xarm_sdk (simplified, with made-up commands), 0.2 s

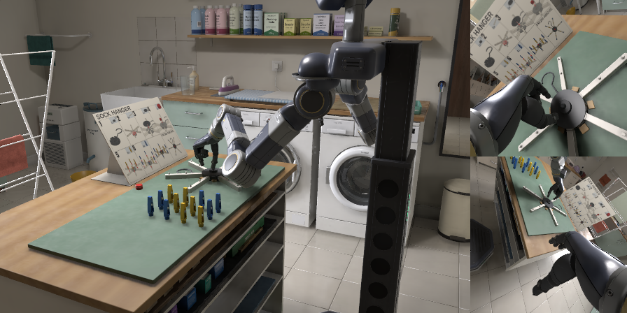R 270 -402 172, 0 0 -100, 71 71 0, 96, tips 15 -12 123, 21 106 124, 4 106 125, -13 107 122, -28 104 102. L 551 -15 72, 1 0 -100, -98 18 -1, 23, tips 15 -20 125, 15 -72 125, 6 -45 66, -10 -42 58, -22 -41 53. Base. Camera -248 1390 603, 42 -86 -30, -90 -43 -1
right.set_servo_cartesian([270.1, -402.1, 172.2, 179.7, 0.0, 135.2])
right.set_gripper_position(850)
right.move_thumb(14.9, -12.0, 123.1)
right.move_index(21.1, 105.7, 124.2)
right.move_middle(4.0, 106.3, 125.3)
right.move_ring(-12.5, 106.7, 121.6)
right.move_little(-28.1, 104.4, 102.2)
left.set_servo_cartesian([551.1, -14.7, 72.1, -179.7, 0.2, -100.4])
left.set_gripper_position(204)
left.move_thumb(14.7, -20.3, 124.7)
left.move_index(14.8, -72.0, 125.4)
left.move_middle(6.4, -44.6, 65.8)
left.move_ring(-9.8, -42.0, 58.4)
left.move_little(-22.0, -40.7, 53.1)
base.move(0.0, 0.0, 0.0)

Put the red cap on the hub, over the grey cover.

right.set_servo_cartesian([270.2, -401.7, 172.3, 179.7, 0.0, 135.2])
left.set_servo_cartesian([584.9, 24.5, 76.1, -179.8, 0.2, -94.9])
left.set_gripper_position(224)
left.move_thumb(14.8, -18.5, 124.7)
left.move_index(14.8, -73.8, 125.4)
left.move_middle(6.5, -43.7, 72.8)
left.move_ring(-9.8, -40.0, 63.8)
left.move_little(-20.9, -39.8, 57.5)
base.move(0.0, 0.2, 0.0)
